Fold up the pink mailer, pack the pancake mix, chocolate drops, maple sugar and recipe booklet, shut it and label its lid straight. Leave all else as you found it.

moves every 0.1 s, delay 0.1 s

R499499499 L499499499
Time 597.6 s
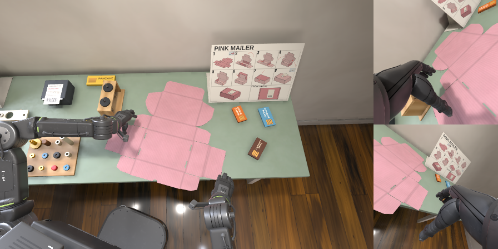C567 R530710274500600500536500593080t513490603i518589604m503590605r489590602l476588586e528675177 L439725343500600500464500407081t513510603i518411604m503410605r489410602l476412586e356670311

R499498499 L499498499
R499494499e500495501 L499495499e501496500
R498489499e500489501 L499489500e500491500
R498483499e500483501 L498483500e500484500
R498477499e500477501 L498477499e500479500
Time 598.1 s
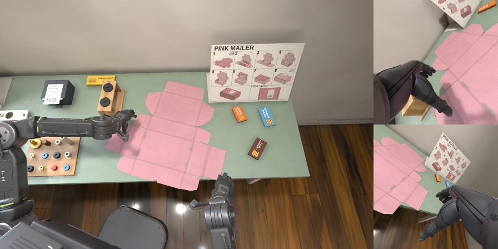C567 R530709274500600500536500593080t513490603i518589604m503590605r489590602l476588586e528674177 L439723343500600500464500407081t513510603i518411604m503410605r489410602l476412586e356669311

R499472499e500473501 L498472499e500475500
R499467499e499470501 L499468499e500472500
R499467499e499469501 L499467500e501471500
R498469499e500470501 L499469500e501471500
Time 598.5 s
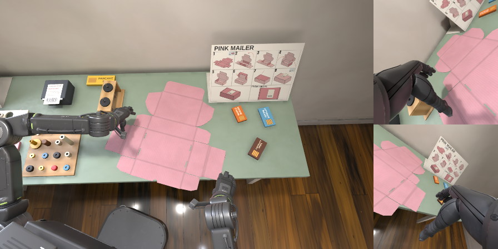C567 R530700274500600500536500593080t513490603i518589604m503590605r489590602l476588586e528664177 L439714343500600500464500407081t513510603i518411604m503410605r489410602l476412586e356659310

R498470499e500470501 L499470499e501472500
R498471499e500471501 L498471499e500472500
R499472499e500472501 L498472499e500473500
R499473499e500473501 L498473499e500474501
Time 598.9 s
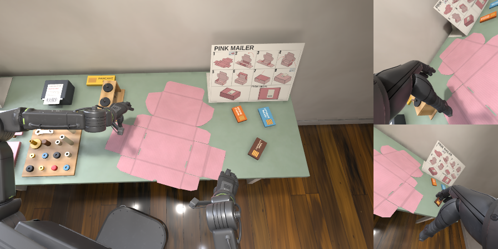C567 R530692274500600500536500593080t513490603i518589604m503590605r489590602l476588586e528657177 L439706343500600500464500407081t513510603i518411604m503410605r489410602l476412586e356652310

R499471499e500472501 L499472499e501473501
R498471499e500471501 L499472499e501473501
R498470499e500470501 L499470499e501472500
R498471499e500471501 L498471499e501472500
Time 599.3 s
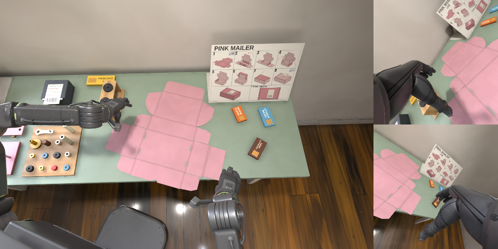C567 R530683274500600500536500593080t513490603i518589604m503590605r489590602l476588586e528648177 L439697343500600500464500407081t513510603i518411604m503410605r489410602l476412586e356644310

R499471499e500472501 L498472499e501473500
R499472499e500473501 L498473500e501474500
R499473499e500473501 L499473500e501475501
R498474499e501473501 L499473500e501474501
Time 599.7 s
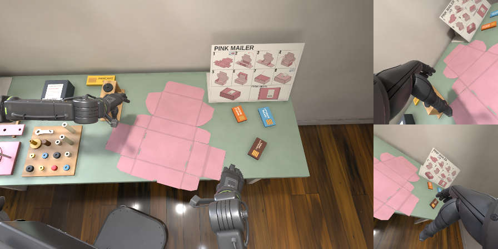C567 R530674274500600500536500593080t513490603i518589604m503590605r489590602l476588586e528640177 L439689343500600500464500407081t513510603i518411604m503410605r489410602l476412586e355635310

R498471499e500471501 L499471499e501472501
R498471499e500471501 L498472499e501472501
R498471499e500471501 L498472499e500472500
R498472499e500472501 L498472499e501473500
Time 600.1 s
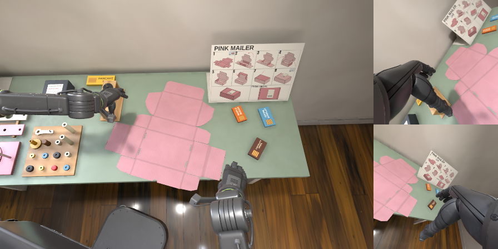C567 R530665274500600500536500593080t513490603i518589604m503590605r489590602l476588586e528629177 L439679343500600500464500407081t513510603i518411604m503410605r489410602l476412586e355624310

R499473499e500473501 L498473499e501474500
R499473499e500473501 L499473499e501474500
R499474499e500473501 L499474499e501475501
R498473499e500472501 L499473499e501474501
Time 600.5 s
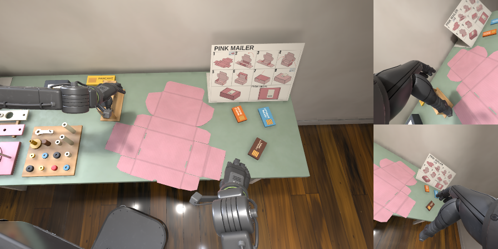C567 R530657274500600500536500593080t513490603i518589604m503590605r489590602l476588586e528623177 L439672343500600500464500407081t513510603i518411604m503410605r489410602l476412586e355618310

R498473499e501472501 L498473499e501474501
R498475499e501473501 L498475499e501473501
R498479499e501477501 L498479500e501477501
R498485499e501483501 L498485500e501483501
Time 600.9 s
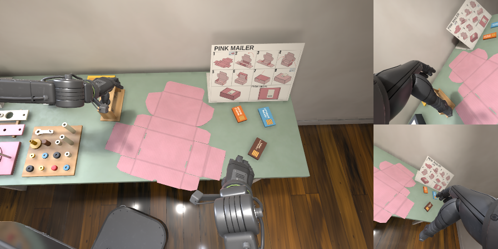C567 R530649274500600500536500593080t513490603i518589604m503590605r489590602l476588586e528615177 L439664343500600500464500407081t513510603i518411604m503410605r489410602l476412586e356610311

hold
hold
hold
hold
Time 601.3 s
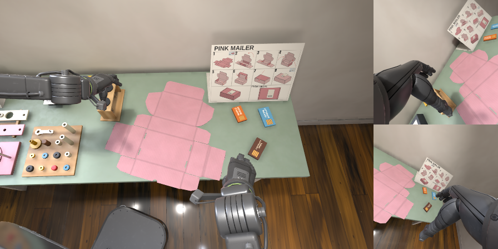C567 R530646274500600500536500593080t513490603i518589604m503590605r489590602l476588586e529611177 L439660343500600500464500407081t513510603i518411604m503410605r489410602l476412586e356605311

B500499500
B503494503
B507485509
B511475515
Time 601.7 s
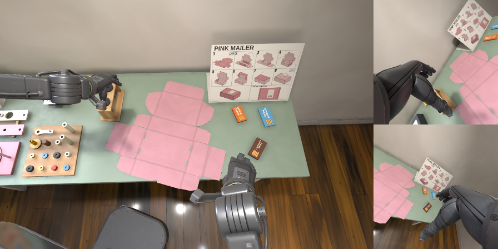C567 R530645275500600500535500594080t513490603i518589604m503590605r489590602l476588586e532611179 L439660344500600500465500406081t513510603i518411604m503410605r489410602l476412586e357605310

B516465521
B520456525
B523449529
B525445532
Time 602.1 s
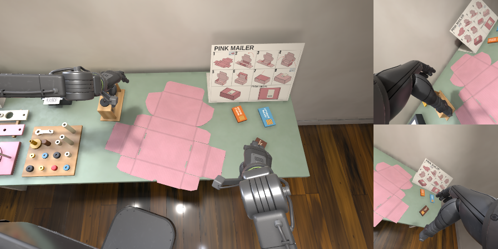C567 R542646284500600500530500596080t513490603i518589604m503590605r489590602l476588586e545610186 L448660347500600500471500404081t513510603i518411604m503410605r489410602l476412586e365605309

B528442534
B528441535
R498499499 B527442534
B526445533
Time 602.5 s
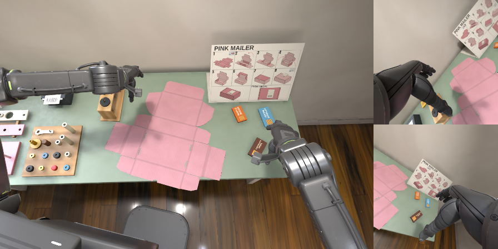C567 R561646299500600500520500598080t513490603i518589604m503590605r489590602l476588586e572610201 L460660352500600500480500402081t513510603i518411604m503410605r489410602l476412586e381605307

L498499498 B524449530
B521455526
B517463521
B512472516
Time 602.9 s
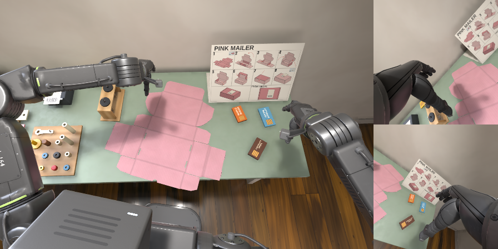C567 R577646314500600500511500599080t513490603i518589604m503590605r489590602l476588586e599610220 L472660359500600500489500401081t513510603i518411604m503410605r489410602l476412586e398605306

B507483510
B503493504
hold
hold
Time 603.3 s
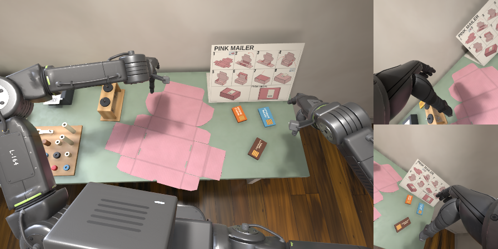C567 R579646317500600500510500600080t513490603i518589604m503590605r489590602l476588586e603610224 L473660360500600500490500400081t513510603i518411604m503410605r489410602l476412586e400605306

hold
hold
L502500500
Lm500501500
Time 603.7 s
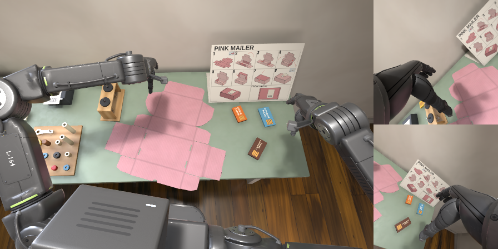C567 R578646317500600500510500600080t513490603i518589604m503590605r489590602l476588586e603611224 L473660360500600500490500400081t513510603i518411604m503410605r489410602l476412586e401605306

Li498500500m500516499r500509501l500502501
Li497500500m500537488r500536496l502520506
Li496500500m501547468r502554473l505545497
Li497500500m502536463r502544457l506552473
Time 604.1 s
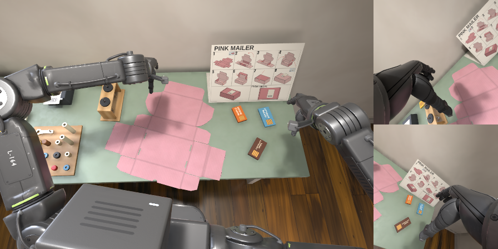C567 R579646317500600500510500600080t513490603i518589604m503590605r489590602l476588586e603611224 L473660360500600500490500400073t513510603i515411604m503438599r489434602l477424590e401605306

Lm501516473r502521462l504533460
Li499500500l502511468
Lm500501494l500500488
Lr500500498l501500498
